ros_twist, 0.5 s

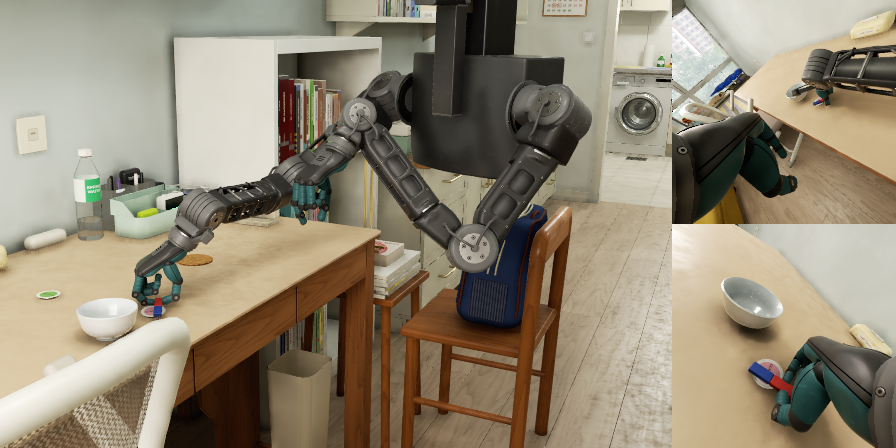R 719 -223 6, 0 2 -100, 91 -41 -1, 5, tips 18 30 106, 19 56 108, 7 44 71, -10 40 63. L 458 -35 196, 0 0 -100, -100 0 0, 17, tips 15 -24 124, 15 -69 125, 6 -44 74, -10 -41 66. Base. Camera 1408 1172 579, -62 -74 -25, -77 64 1

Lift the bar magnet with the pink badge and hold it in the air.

right_twist: {linear: {x: -0.042, y: -0.002, z: 0.116}, angular: {x: 0.10, y: -0.28, z: 0.12}}
right_gripper: {position: 0.000}
right_thumb: {thumb_x: 0.000, thumb_y: 0.000, thumb_z: 0.000}
right_index: {index_x: 0.000, index_y: 0.000, index_z: 0.000}
right_middle: {middle_x: 0.000, middle_y: 0.000, middle_z: -0.010}
right_ring: {ring_x: 0.000, ring_y: 0.002, ring_z: -0.009}
left_twist: {linear: {x: 0.004, y: -0.003, z: 0.001}, angular: {x: -0.02, y: 0.01, z: 0.02}}
left_gripper: {position: 0.017}
left_thumb: {thumb_x: 0.000, thumb_y: 0.000, thumb_z: 0.000}
left_index: {index_x: 0.000, index_y: 0.000, index_z: 0.000}
left_middle: {middle_x: 0.000, middle_y: 0.000, middle_z: 0.000}
left_ring: {ring_x: 0.000, ring_y: 0.000, ring_z: 0.000}
cmd_vel: {linear: {x: 0.000, y: 0.000}, angular: {z: 0.000}}
